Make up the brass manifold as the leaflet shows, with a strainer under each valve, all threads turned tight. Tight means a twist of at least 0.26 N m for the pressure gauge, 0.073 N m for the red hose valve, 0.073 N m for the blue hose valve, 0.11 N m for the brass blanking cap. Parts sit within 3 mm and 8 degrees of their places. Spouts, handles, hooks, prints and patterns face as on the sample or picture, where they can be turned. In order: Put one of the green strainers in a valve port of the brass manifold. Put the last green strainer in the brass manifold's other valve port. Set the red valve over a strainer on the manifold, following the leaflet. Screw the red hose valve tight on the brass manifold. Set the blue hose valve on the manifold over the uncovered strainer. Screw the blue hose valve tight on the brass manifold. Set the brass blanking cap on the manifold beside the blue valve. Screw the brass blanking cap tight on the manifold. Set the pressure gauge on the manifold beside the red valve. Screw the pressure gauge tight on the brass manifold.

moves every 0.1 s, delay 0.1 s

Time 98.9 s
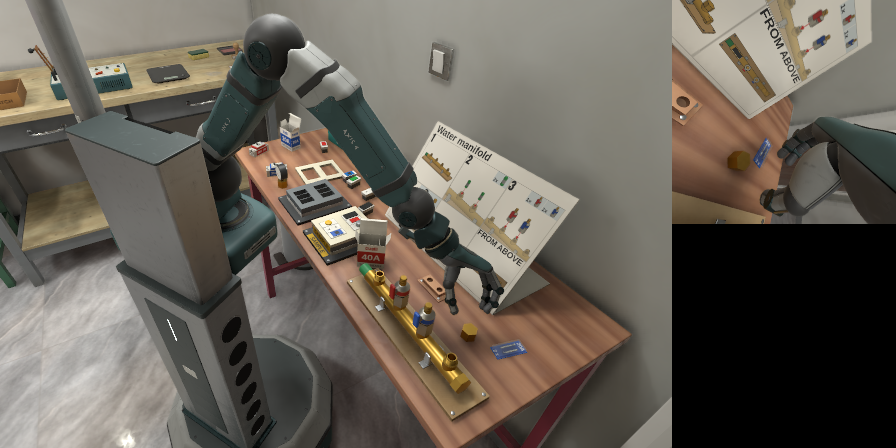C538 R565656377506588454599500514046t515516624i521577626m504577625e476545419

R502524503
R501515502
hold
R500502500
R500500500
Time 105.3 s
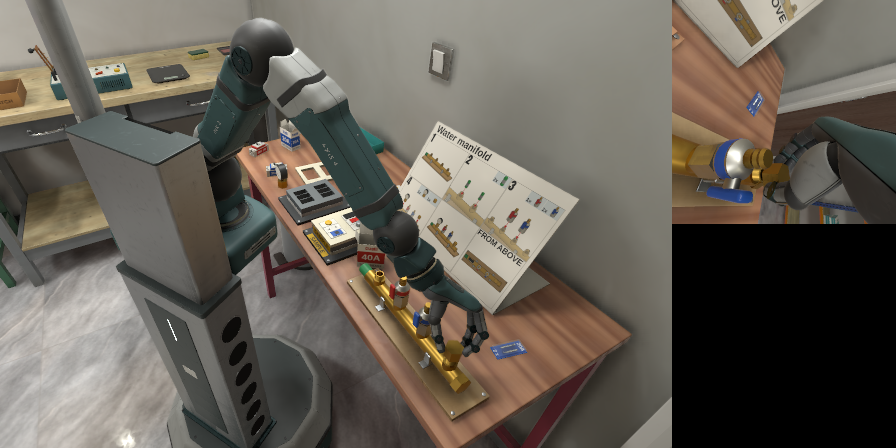C538 R552654354498588453600500497024t515525625i521563625m504565625e471544412

R500505501
R501506501
R501507501
R500506500
R500505500
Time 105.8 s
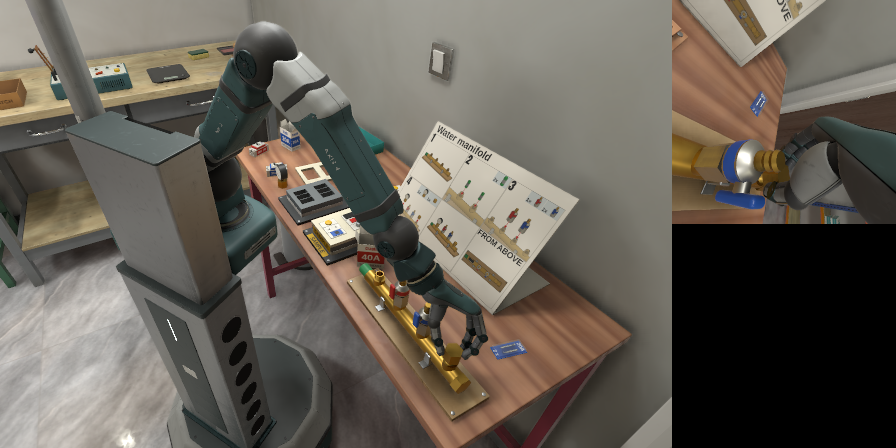C538 R552657355498588453600500497024t515525625i521563625m504565625e472546411

R500503500
R500502500
R500501500
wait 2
Rt500505499i500497499m500499499
Rt501500500i500500501m500499500
Rt500498500i500502500m500502500
Rt500496500i500504500m500504500
Rt500492500i500511499m500509500
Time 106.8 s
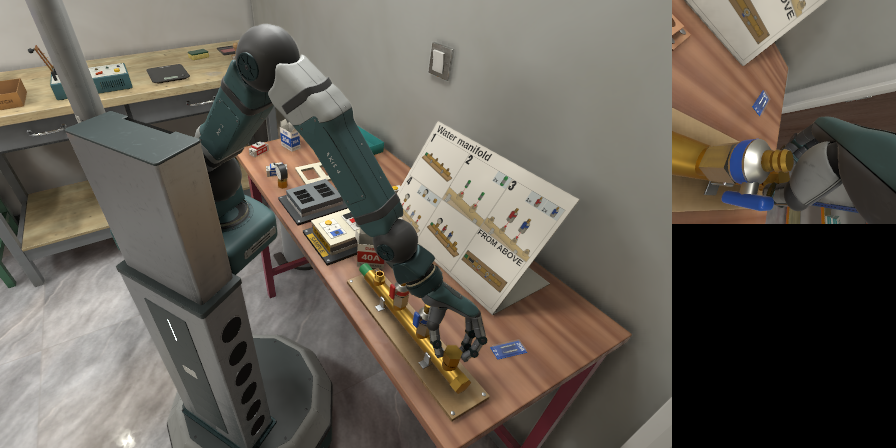C538 R552658355499588453600500497028t515523625i521565626m504567625e473546411

Rt500494500i500511500
Rt500498500i500506500
Rm500501500
R500499500501501500500t500502500
R500499499503503500500
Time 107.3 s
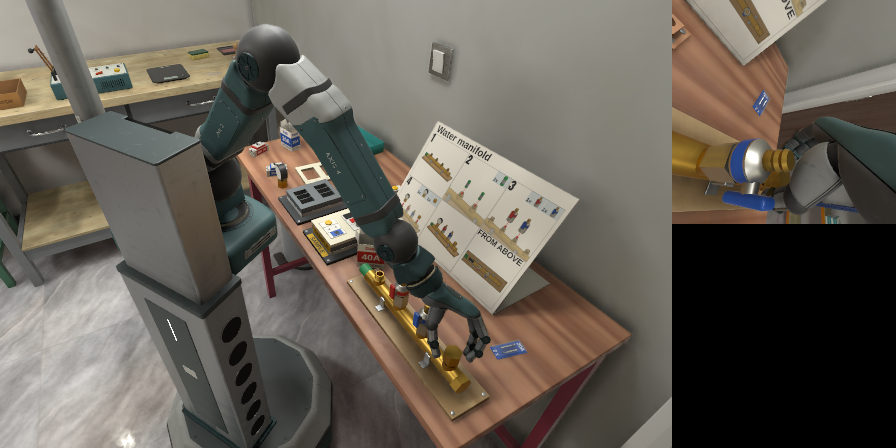C538 R552658354498588453600500497042t515518625i521575625m504575625e473546411

R500498495509510499500
R500498490518520498500
R500498486525529498500
R499500485527533499500
R499501486524531500500
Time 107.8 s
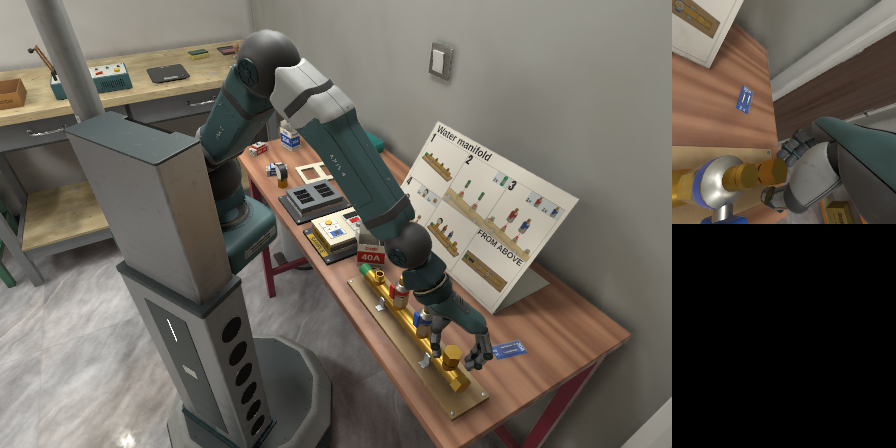C538 R552658351490598482594503465040t515519625i521575625m504575625e474548408

R500501490518526500500
R502501495511516499500
R504501501
R506500506501500500500
R508500510500498500500
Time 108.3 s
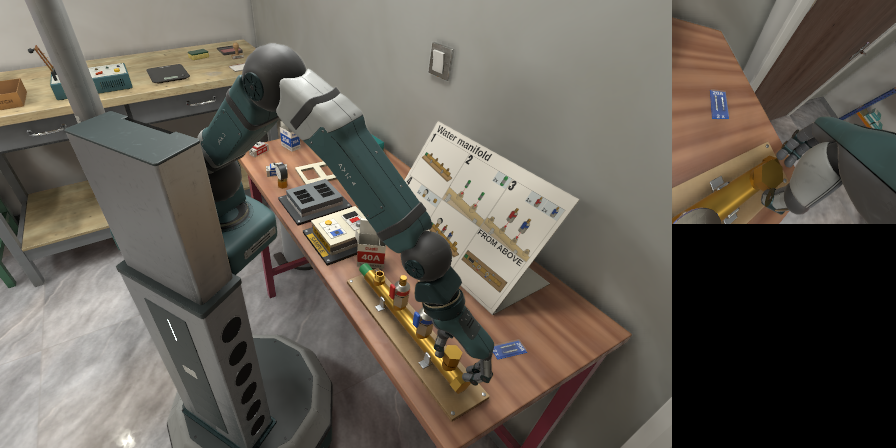C538 R552659350489599509578514439042t513517625i521575625m504575625e476551404

R511500510500497500500t503503499
R514500509499496500500t503504499
R517500504t503505499
R518500497t502506500
R515500491500500500500
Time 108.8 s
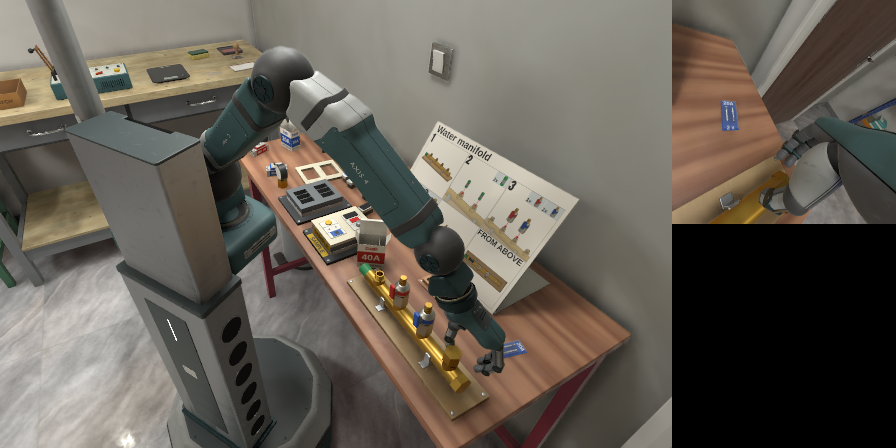C538 R558659353489599508581514443043t516516624i521575625m504575625e479553405

R510500487500501500500t499505500
R504500484500502500500t497503499
R497500483500502500500
R491500485500503500500t496500500
R486500489500503500500t496498500
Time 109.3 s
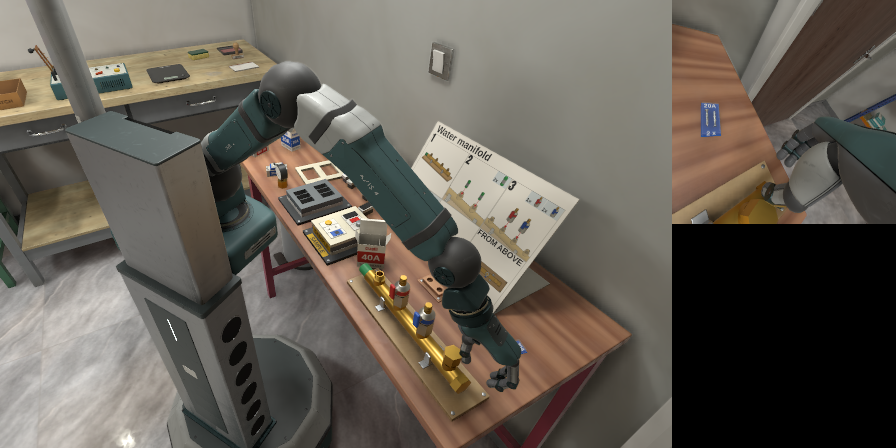C538 R562659346488599509579514441036t517523624i521575625m504575625e482557401

R483501495t497496501
R482501501499501500500t498495501
R485500508t499495501
R489500513500500500500t500495500
R494500516500499500500t501496500
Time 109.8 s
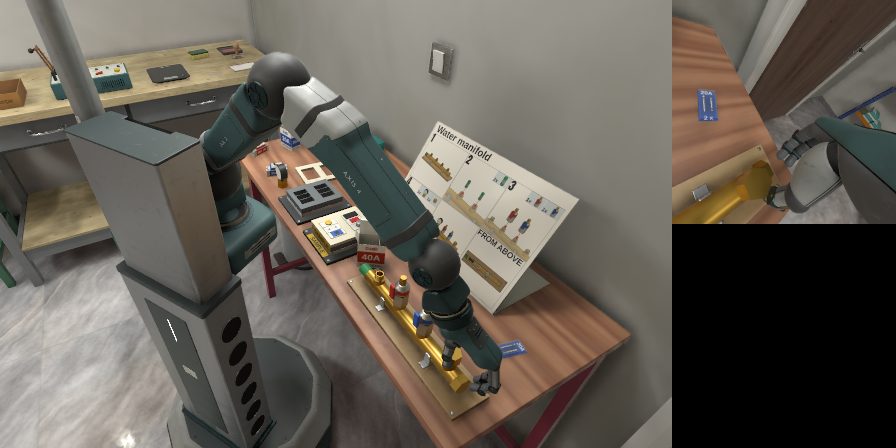C538 R554659346489599509577514438039t512521624i521575625m504575625e478554401

R501500517500497500500t503496500
R507500516500497500500
R513500513500497500500t504500500
R516500508500497500500
R518500501t503503500
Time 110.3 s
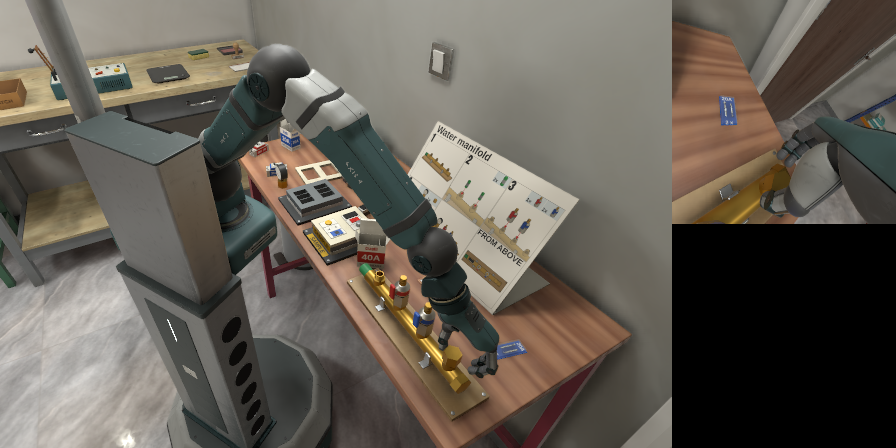C538 R556659353489599508580514442045t515515624i521575625m504575625e478552405

R516501494t502504500
R513500489t501505500
R507500485500501500500t499505500
R501500482500502500500t497505500
R494501483500503500500t496503500
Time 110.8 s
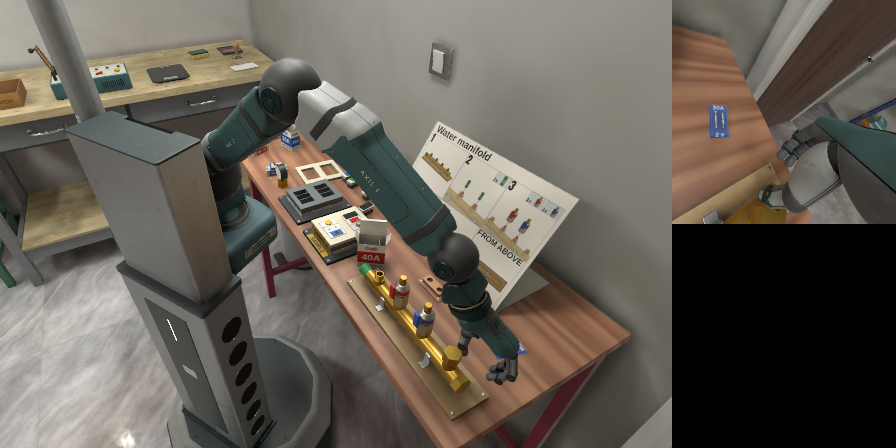C538 R563659349489599508580514442040t519520624i521575625m504575625e482556402

R488501486500503500500t495500500
R484501492500503500500t495498500
R482500498t496496500
R483500504500501500500t498495500
R486500510t500495500
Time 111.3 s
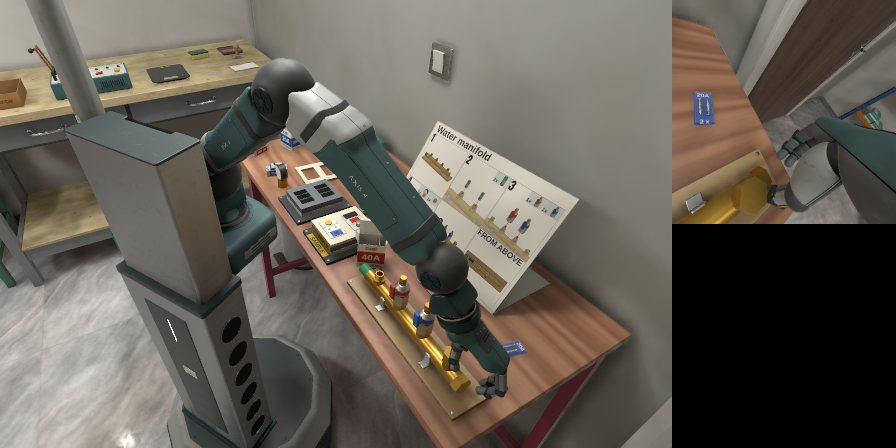C538 R557659344489599509577514438036t513523624i521575625m504575625e479556400

R491500514500499500500t501495500
R496500515
R501500513500498500500t502497500
R503500510t503499501
R503500506500499500500
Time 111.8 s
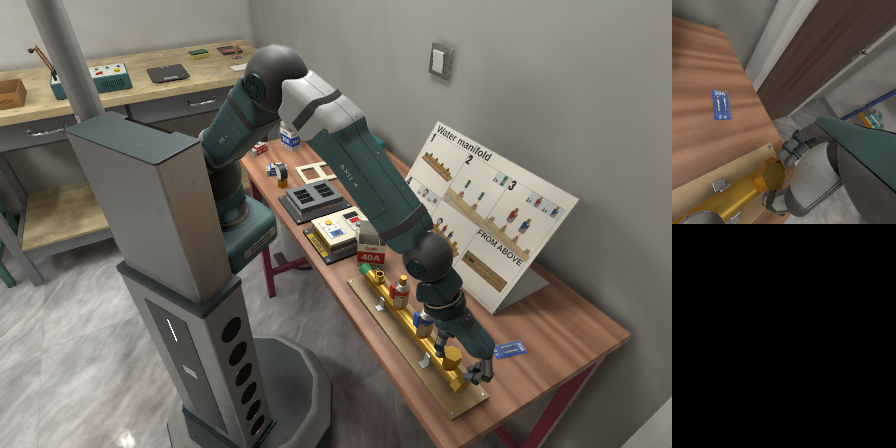C538 R553660350489599508579514440043t512517624i521575625m504575625e477552404

Rt503501501
Rt503502500
Rt503503500
hold
Rt502503499
